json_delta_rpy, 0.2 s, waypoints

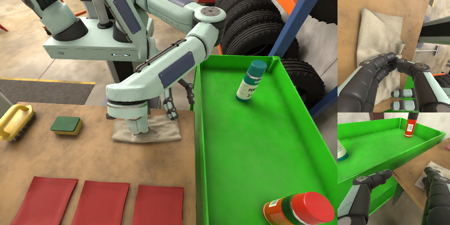R 427 469 828, 55 65 -53, 77 -64 1, 84, tips 0 -16 177, 15 91 178, -15 92 177. L 533 286 825, -39 -12 -91, -88 -26 41, 0, tips 0 6 176, 15 -5 179, -15 -4 178. Camera 872 433 1345, -60 -6 -80, -8 100 -2

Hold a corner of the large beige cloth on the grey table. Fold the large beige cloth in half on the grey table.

{"right": {"position": {"x": -0.2, "y": 0.0, "z": -2.7}, "rotation": {"roll": 0.2, "pitch": 0.4, "yaw": 0.0}, "thumb": {"thumb_x": 0.0, "thumb_y": -0.5, "thumb_z": -0.2}, "index": {"index_x": 0.0, "index_y": -0.2, "index_z": -0.5}, "middle": {"middle_x": 0.0, "middle_y": -1.8, "middle_z": 0.5}}, "left": {"position": {"x": 0.0, "y": 0.3, "z": 1.8}, "rotation": {"roll": 0.2, "pitch": 0.0, "yaw": 0.0}, "thumb": {"thumb_x": 0.0, "thumb_y": -27.6, "thumb_z": -16.4}, "index": {"index_x": 0.0, "index_y": 23.9, "index_z": -13.1}, "middle": {"middle_x": 0.0, "middle_y": 21.6, "middle_z": -11.3}}}
